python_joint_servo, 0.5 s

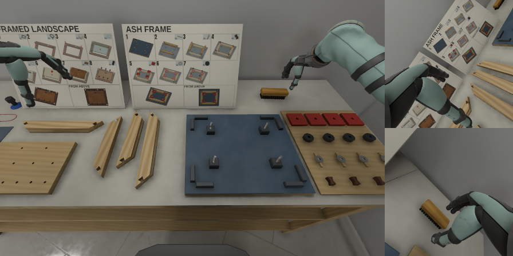R joints 70 61 -41 74 87 -83 49, 665 -346 977, -2 1 -100, 100 -2 -2, 57, tips 13 6 105, 18 75 106, 3 76 105. L joints 58 100 -24 119 120 -82 50, 460 316 1102, 0 0 -100, -95 30 0, 81, tips 13 10 103, 18 -89 104, 3 -89 105. Torso joints 212. Base. Head 0 41. Camera 162 0 1328, 63 0 -78, 0 -100 0
right.servo_j([1.217, 1.072, -0.707, 1.290, 1.517, -1.443, 0.850])
right.gripper.move(0.057)
right.move_thumb(0.013, 0.006, 0.105)
right.move_index(0.018, 0.075, 0.106)
right.move_middle(0.003, 0.076, 0.105)
left.servo_j([1.015, 1.751, -0.423, 2.079, 2.092, -1.430, 0.867])
left.gripper.move(0.081)
left.move_thumb(0.013, 0.010, 0.103)
left.move_index(0.018, -0.089, 0.104)
left.move_middle(0.003, -0.089, 0.105)
torso.move(0.212)
base.move(0.000, 0.000, 0.000)
head.move(0.001, 0.722)

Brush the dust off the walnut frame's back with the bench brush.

right.servo_j([1.295, 0.828, -0.732, 0.817, 1.362, -1.220, 0.591])
right.gripper.move(0.062)
right.move_thumb(0.013, 0.002, 0.104)
right.move_index(0.018, 0.077, 0.105)
right.move_middle(0.003, 0.077, 0.105)
left.servo_j([1.013, 1.755, -0.422, 2.081, 2.094, -1.427, 0.865])
